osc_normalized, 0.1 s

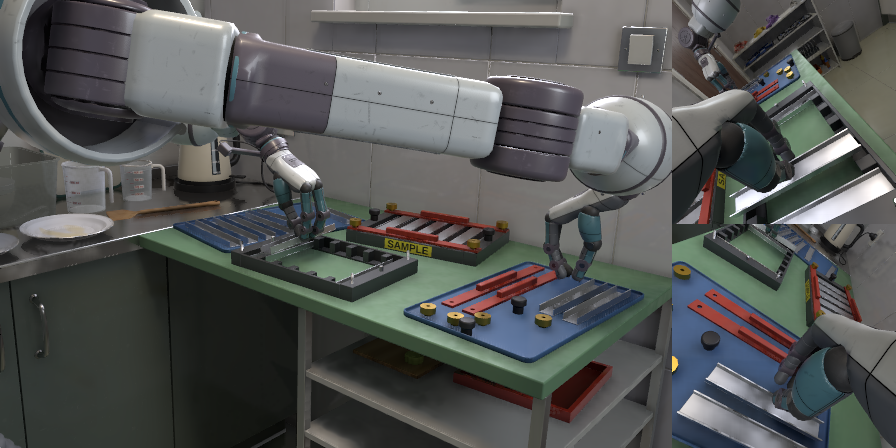R 855 -393 60, 0 -5 -100, 1 100 -5, 7, tips 21 44 153, 30 71 155, 6 72 154. L 639 86 67, 5 -14 -99, -10 98 -15, 0, tips 22 -49 153, 30 -66 154, 6 -67 154. Base. Camera -315 -945 477, 69 67 -27, 71 -71 2

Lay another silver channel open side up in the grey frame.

[0.000, 0.000, 0.000, 0.000, 0.000, 0.000, 0.89, 0.000, 0.000, 0.000, 0.000, 0.000, 0.000, 0.000, 0.000, 0.000, 0.000, 0.000, 0.000, 0.000, 0.000, 0.000, 1.00, 0.000, 0.000, 0.000, 0.000, 0.000, 0.000, 0.000, 0.000, 0.000, 0.000, 0.000, 0.000]
